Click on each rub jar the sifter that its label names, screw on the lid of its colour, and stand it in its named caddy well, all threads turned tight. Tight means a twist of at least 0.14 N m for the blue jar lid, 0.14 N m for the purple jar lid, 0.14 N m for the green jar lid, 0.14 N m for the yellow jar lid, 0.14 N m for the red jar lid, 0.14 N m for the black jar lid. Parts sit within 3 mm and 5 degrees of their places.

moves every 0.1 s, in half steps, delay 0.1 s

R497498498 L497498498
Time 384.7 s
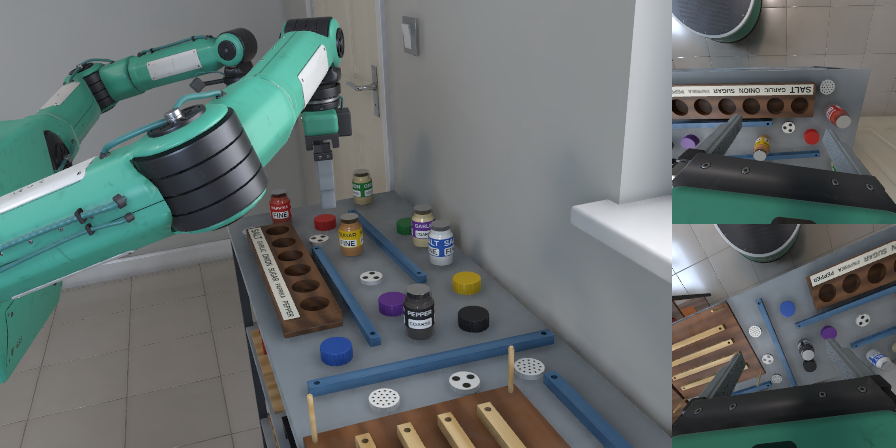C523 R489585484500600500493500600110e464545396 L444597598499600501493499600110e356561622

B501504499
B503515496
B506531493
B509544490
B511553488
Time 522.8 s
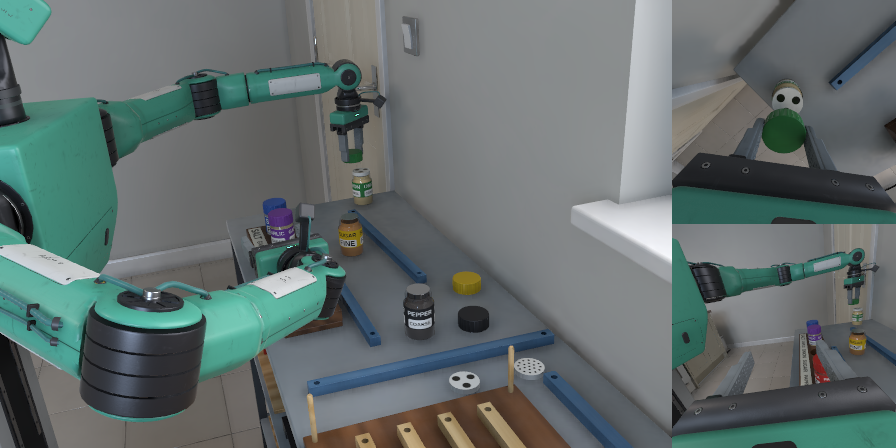C523 R462610507463500593593500537085e449580375 L498630675500600500441500419052e407577655

L497496498
L499496497
L506500492
L513506485
L521514480
L523518477
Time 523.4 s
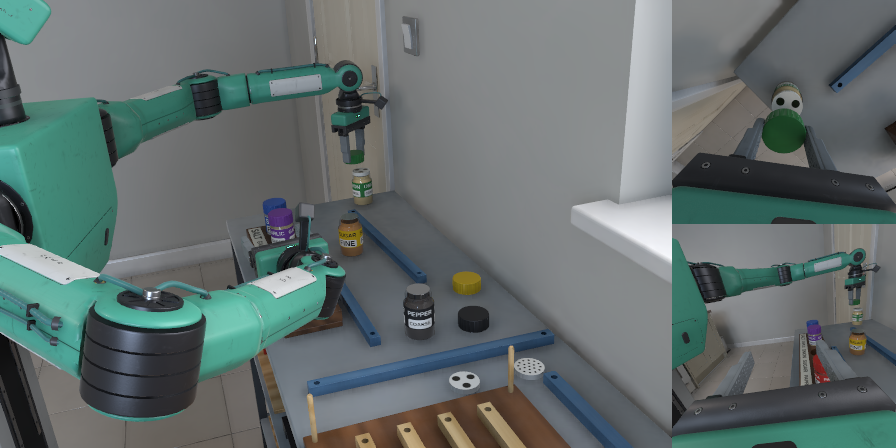C523 R462610507463500593593500537085e449580375 L499631674500600500441500419052e409577654

L517514483
L506508492500498500500
L498506499500488500500
L497508498500478500500e507498497
L498512499500468500500e505498496
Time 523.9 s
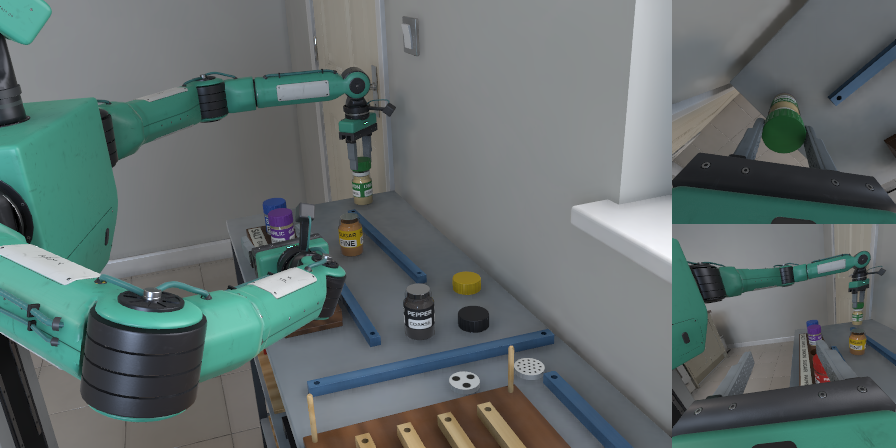C523 R462610507463500593593500537085e449580375 L503635671500600500444500417052e412578653

L498512499500466500500
L498506499501478498500
hold
hold
L498496499500500500500
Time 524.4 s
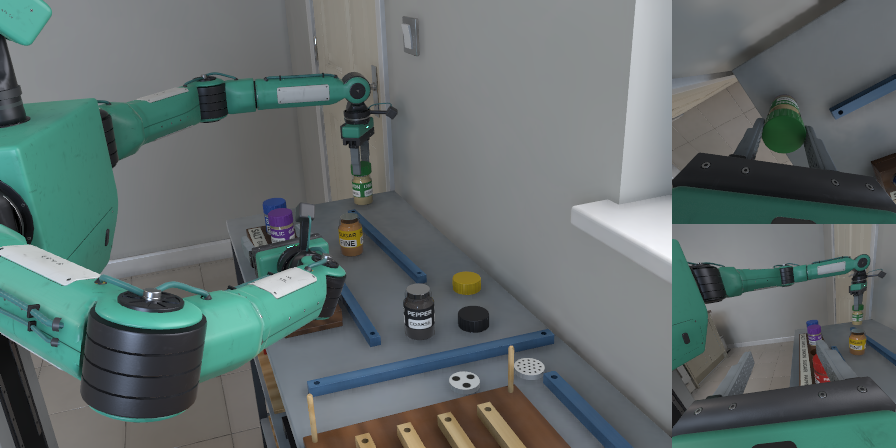C523 R462610507463500593593500537085e449580375 L503638671500600500462500407052e412578653

hold
L498502496
L497510498
L497514498500506500500
L498514499500520500500
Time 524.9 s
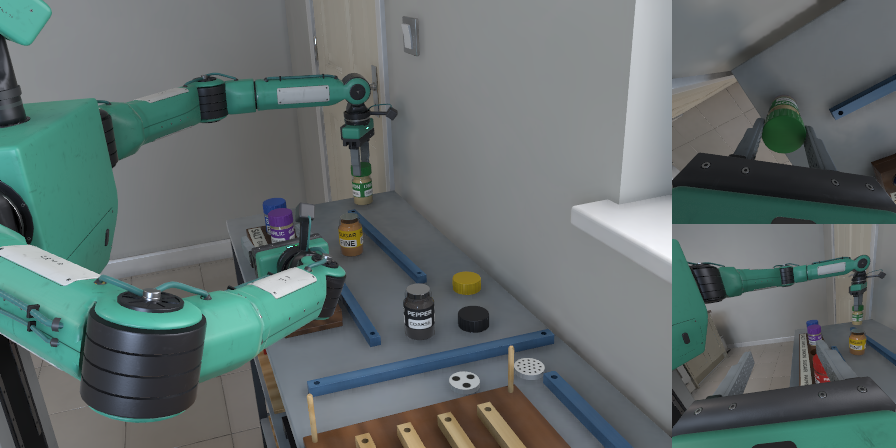C523 R462610507463500593593500537085e449580375 L503639671500600500462500407052e412579653

L499510497500546500500
L498506499500576500500
L498508499500598500500
L497508498500608500500e506502499
L497506498502610501500e504500498
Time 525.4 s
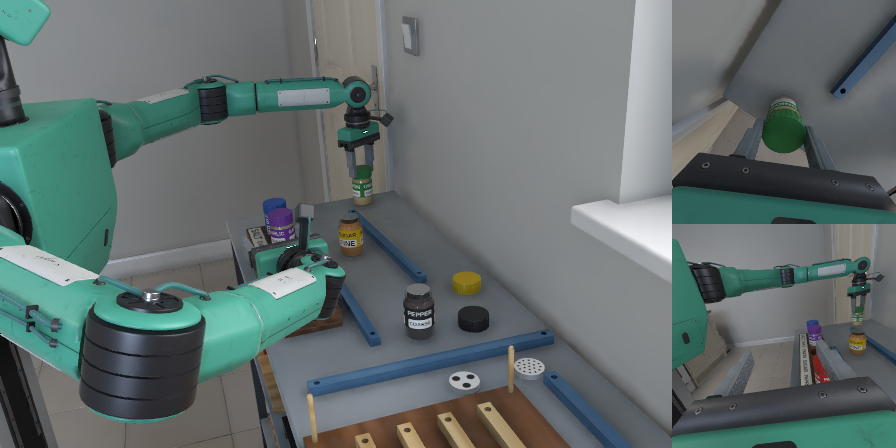C523 R462610507463500593593500537085e449580375 L503640671500600499422500437052e413580653

L497506498500608500500
L496506499500608500500
L496506499500608500500e503498499
L496506499500608500500
L496508499502608501500
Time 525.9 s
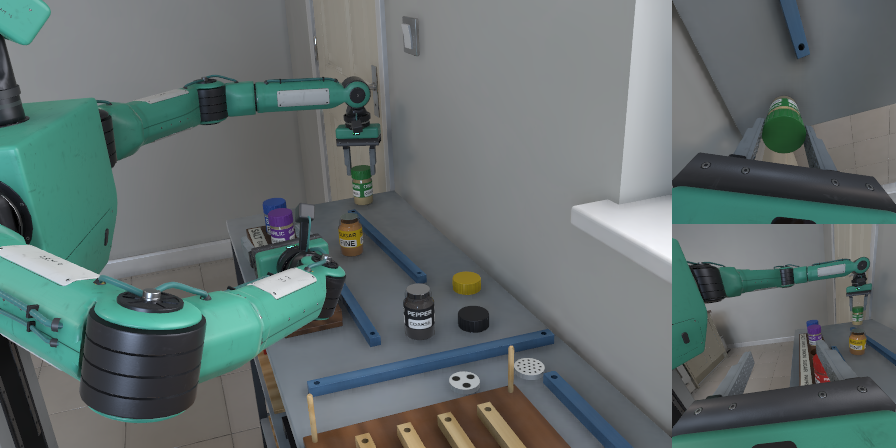C523 R462610507463500593593500537085e449580375 L503640671500600500404500529052e412579653

L497508501502610501500
L496508502499610502500
L496508502501608503500e505502496
L496508502502608501500e504500498
L496508502502608501500e501498498
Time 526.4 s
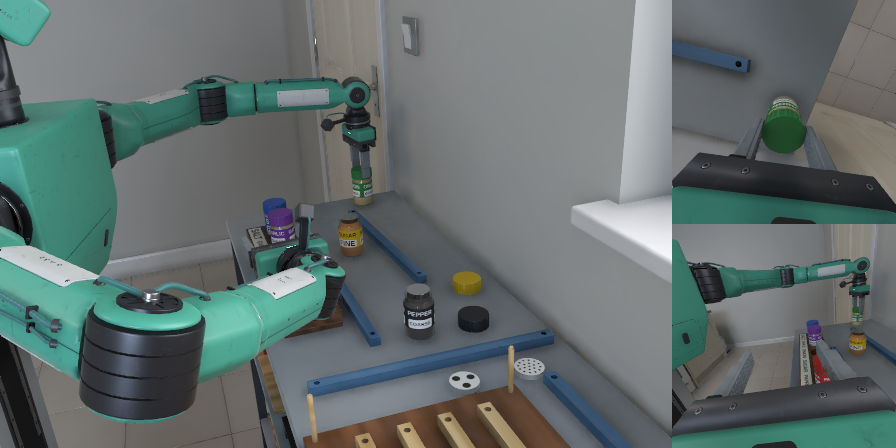C523 R462610507463500593593500537085e449580375 L503640671500600500470500595052e412580653

L496508502502608501500
L497508501502608501500
L497508501502608501500
L497508501502610501500
L497506501502610501500e507498497
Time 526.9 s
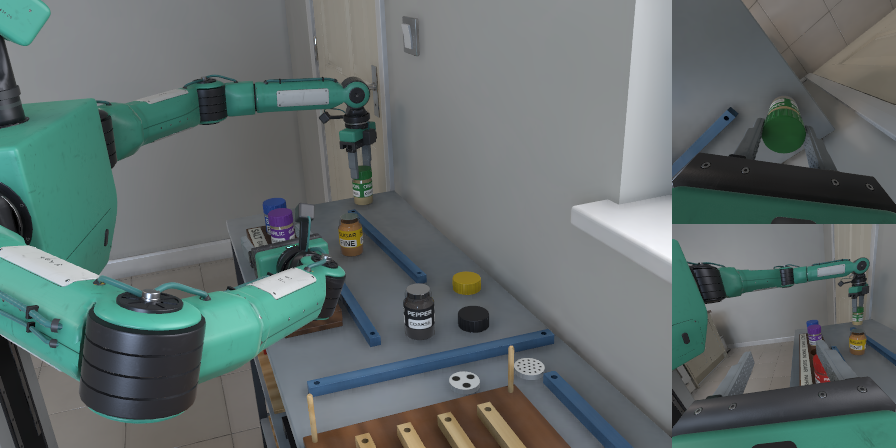C523 R462610507463500593593500537085e449580375 L503640671501600499562500578052e412580653

L497506501502608501500
L497506501502608501500
L497506501503608502500
L497506501502608501500
L497506501502600501500e507498497
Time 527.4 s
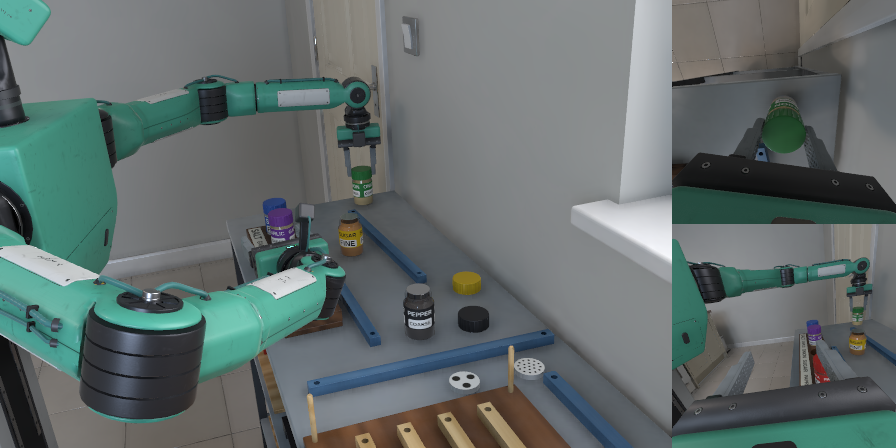C523 R462610507463500593593500537085e449580375 L503641671500600499600500493052e412580653

L497506501502584501500
L497506501502556501500
L497506501502526501500
hold
hold
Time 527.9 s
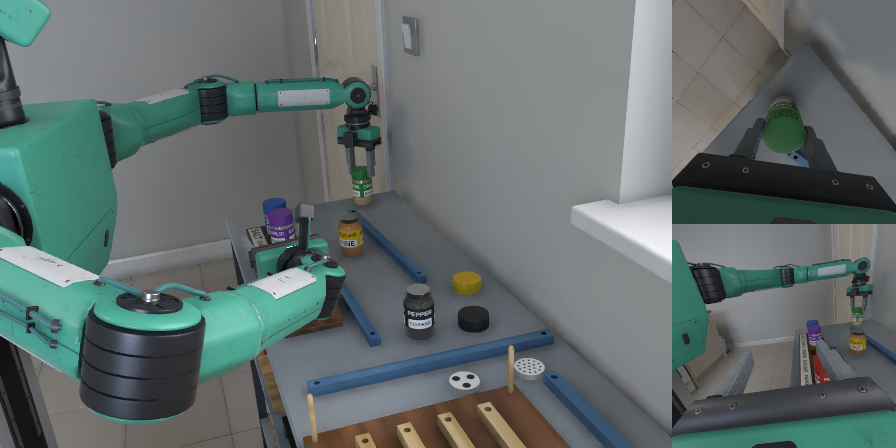C523 R462610507463500593593500537085e449580375 L503641671500600499577499436052e413580653

L497500501
L497492498
L493476485503490499500
L489454466503474499500
L482424434500448500500
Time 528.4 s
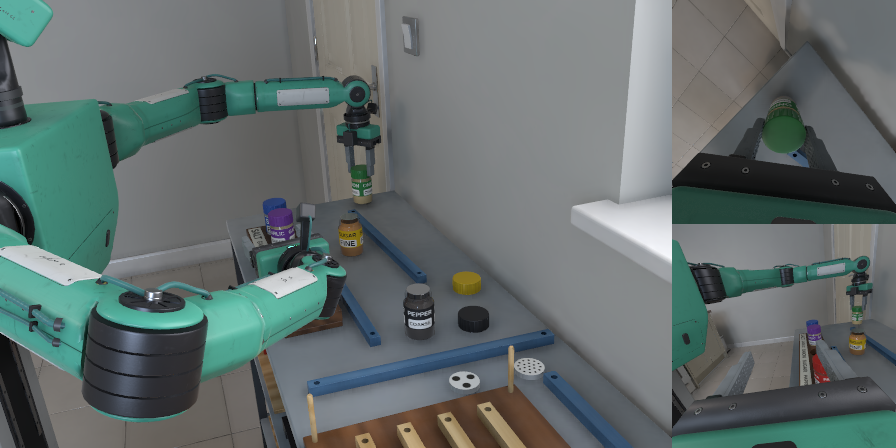C523 R463610507463500593593500537085e449581375 L502638670500600500580500440052e412579653

R499498497 L478400405498426499500
R507498505 L472392386498410499500
R514500515500498500500 L469392376498402499500e491474503
R530500530500494500500 L469396372500398500500e505468496
R547498545500492500500 L469398372500398500500
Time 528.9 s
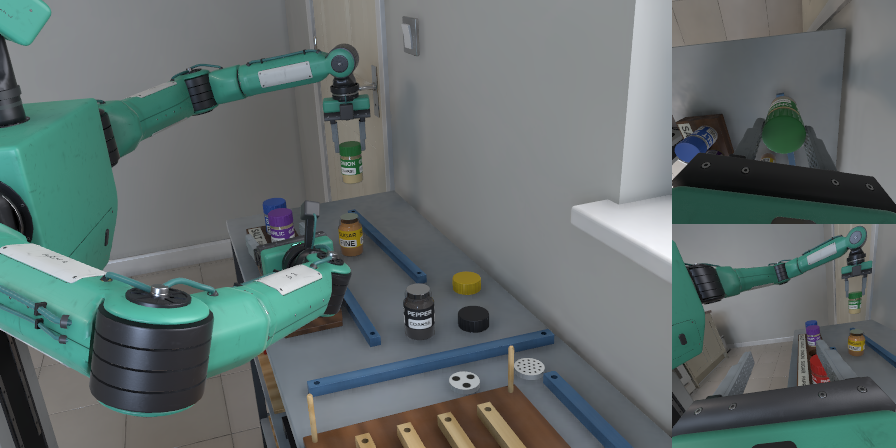C523 R465610509462500592592500538085e450580377 L496614643501600500600499509052e406574656

R559498563500492500500e551502584 L469414372498398499500
R564496576501492498500e552502597 L469434372498398499500
R560498585501490498500e552506611 L468458371498398499500
R554500591500490500500e546512619 L468480371497398501500
R544498598500492500500e538512621 L469492369497398498500
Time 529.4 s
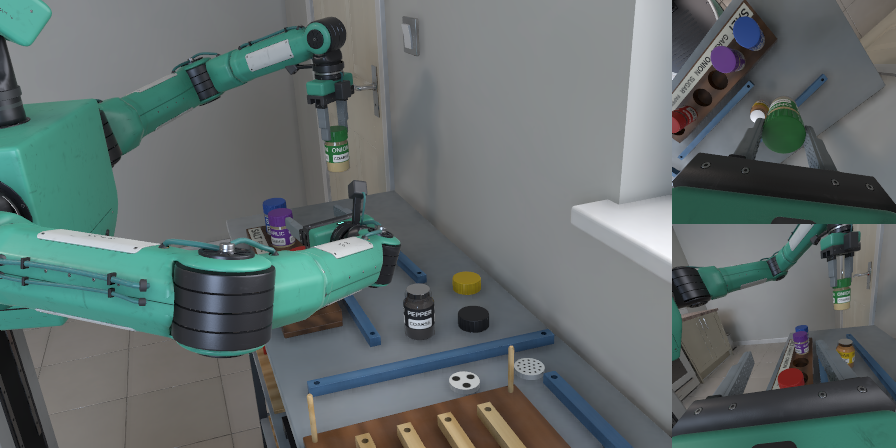C523 R481610528453500588588500547085e463581399 L489597611500600501552499585052e410567653

R528498604500494500500e529512620 L468496371498398499500e536454476
R511500607500494500500e520514618 L467498372498398499500e535424466
R489496611500496500500e513514611 L469494379498404499500e535420463
R469496612500498500500e506514601 L471496390498414499500e541446462
R457498601e501512586 L479496418498436499500e536470469
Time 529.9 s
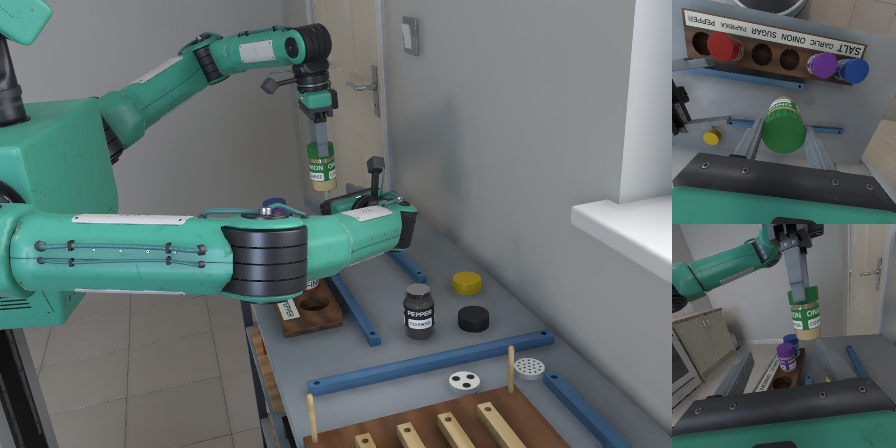C523 R485610556448500585585500552085e470584429 L481597579500600501467499594052e419554647

R454500585500500500500e498510567 L488498448498458499500e524482480
R463498557e497508547 L494496474497480501500e512492489
R474498533e498506530 L495496489
R488498514 L498496496500500500500
hold
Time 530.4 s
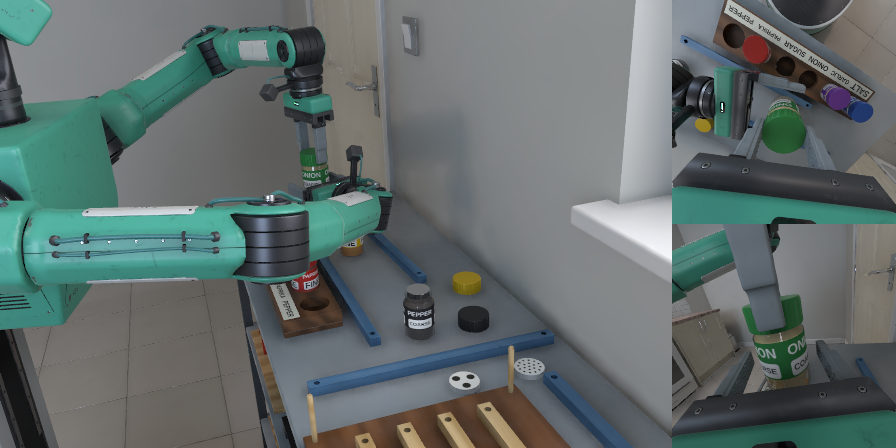C523 R477610573447500585585500553085e470585445 L479597570500600500443500582052e424549642

hold
hold
R497498498501500498466
hold
hold
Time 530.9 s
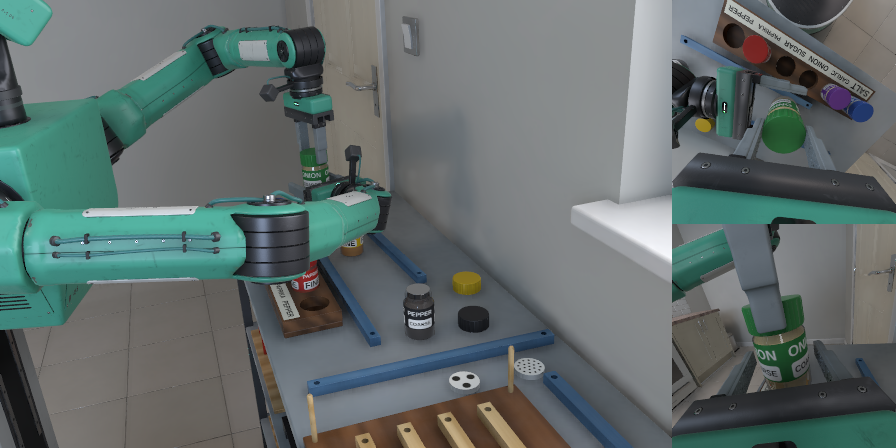C523 R477610573447500585585500553067e470585445 L479597570500600500443500582052e424549642

L498498496500502500500
L498498499501522498500
L498498499501546498500
R497496498 L498498499500574500500
L498498499502596501500e506506499
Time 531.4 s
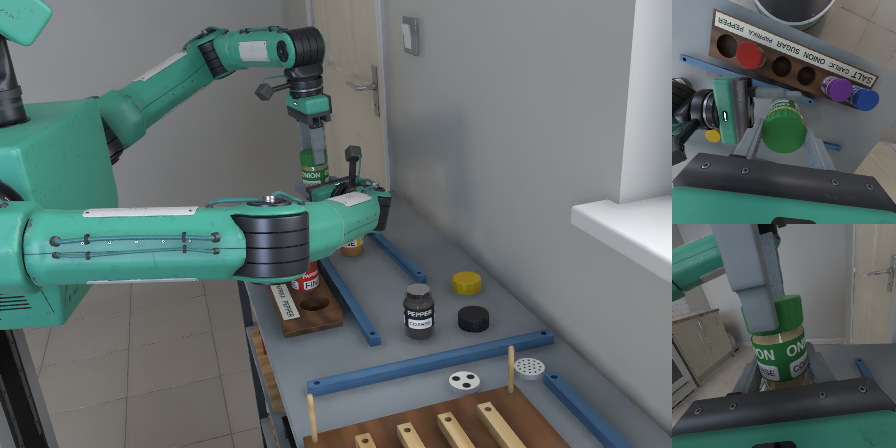C523 R477610573447500585585500553052e470586445 L479597570500600499463500593052e424550642

L498498499503606499500
R498496496500500500500 L498498499503608499500
L498498499502608501500
L500498500503608499500e507510497
R497498498 L500500500503608499500
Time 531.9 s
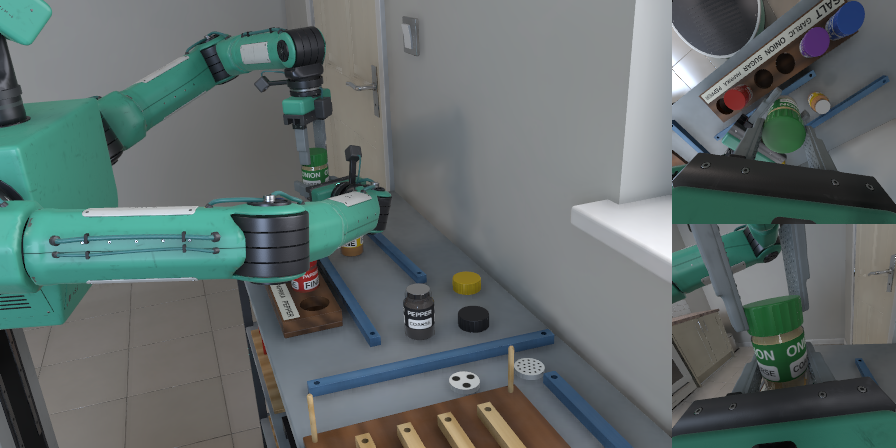C523 R477610573447500585585500553052e470585445 L479597570500600499555501583052e425554643

L498498499503608499500
L500498500503608499500e507506497
L500498500503608499500
L501498498504608498500
L501498498502610497500e507510497
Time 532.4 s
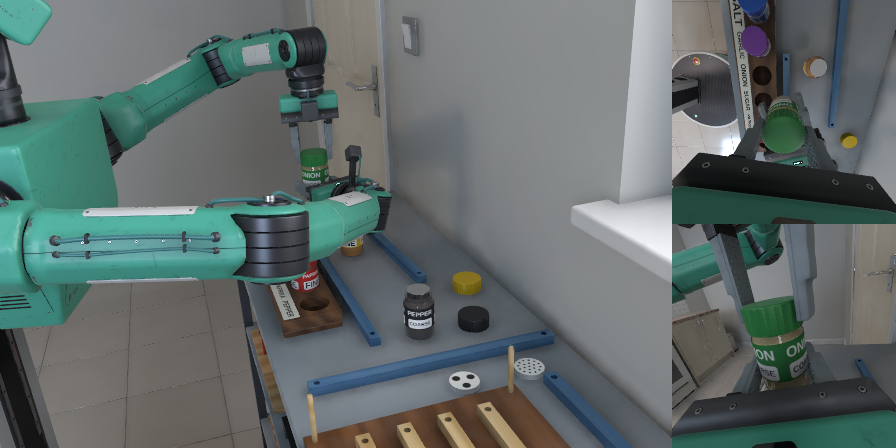C523 R477610573448500585585500552052e470585445 L479597570499600499600501501052e426556643

L501498498501610498500
L499498497501608498500
L499498497501608498500e506512499
L499498497501606498500
L501496496501594498500e502504501
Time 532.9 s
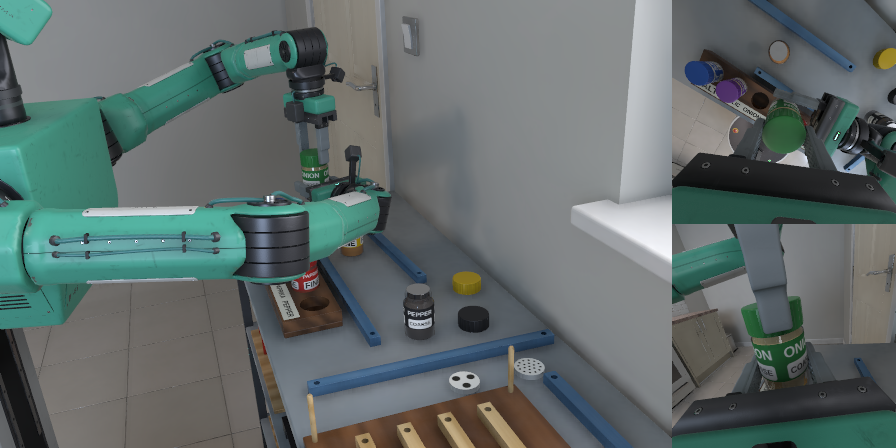C523 R477610573448500586586500552053e470585445 L480597570499600500557500418053e427559642

R495496497500498500497 L498498496501576498500
L498498496501544498500
hold
hold
L499498497498502499500
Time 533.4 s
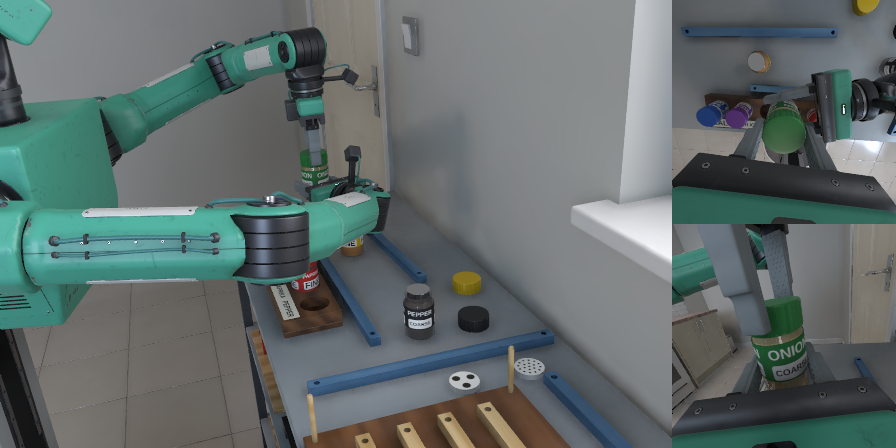C523 R477610573449500586586500551053e470585444 L480597570500600500517500401052e427559642

hold
hold
R496498499500498500493
hold
L499498497500504500500
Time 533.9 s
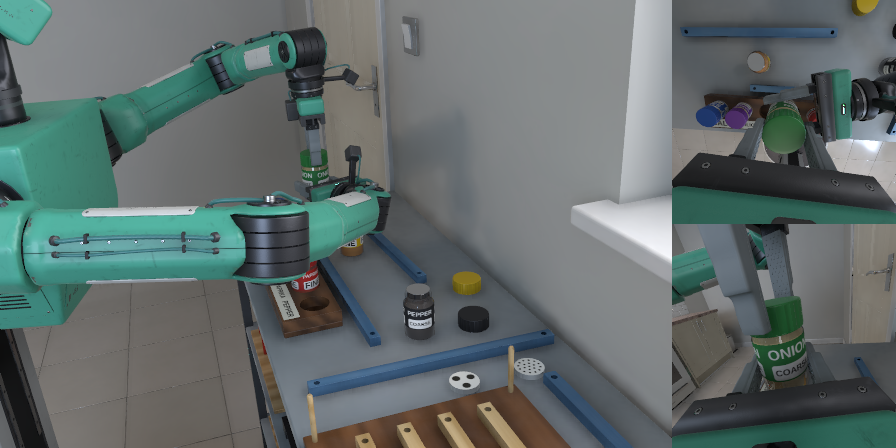C523 R477610573448500586586501552052e470585444 L480597570500600500517500401052e427560642

L498496496500520500500
L498496496500542500500
R495496497501494498504 L498496496501568498500
L498496496500588500500e503506499
L497498498500586500500
